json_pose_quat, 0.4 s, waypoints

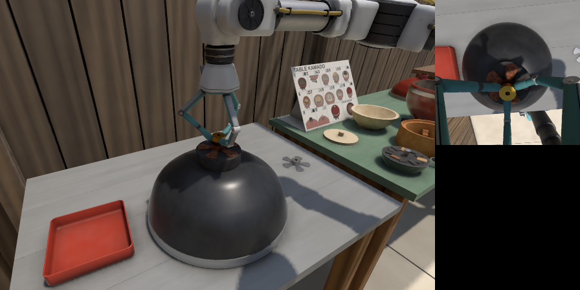R 599 176 192, 0 0 -100, -70 -72 0, 27, tips 0 -20 166, 19 9 167, -16 9 166. Base. Camera 206 509 487, 67 -56 -49, -64 -77 1
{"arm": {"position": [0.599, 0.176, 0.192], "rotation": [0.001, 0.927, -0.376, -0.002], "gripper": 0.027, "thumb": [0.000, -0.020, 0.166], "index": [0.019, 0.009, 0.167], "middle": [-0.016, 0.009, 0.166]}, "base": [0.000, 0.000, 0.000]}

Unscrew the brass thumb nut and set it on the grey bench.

{"arm": {"position": [0.598, 0.177, 0.194], "rotation": [0.000, 0.749, -0.663, 0.000], "gripper": 0.033, "thumb": [0.000, -0.024, 0.165], "index": [0.020, 0.010, 0.167], "middle": [-0.019, 0.010, 0.167]}}
